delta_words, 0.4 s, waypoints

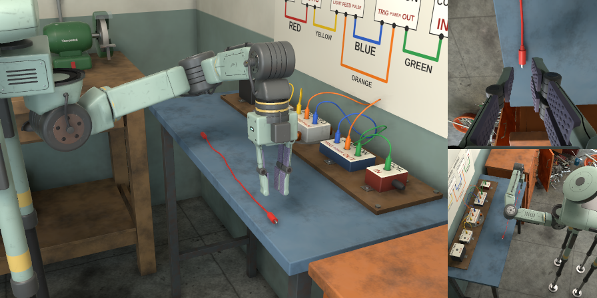R 95 460 862, 3 99 -11, 94 1 33, 23. Base. Camera 542, 0 41 91, 100 1 0

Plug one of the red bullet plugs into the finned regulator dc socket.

R left 5 down 61 away 11 B500500500
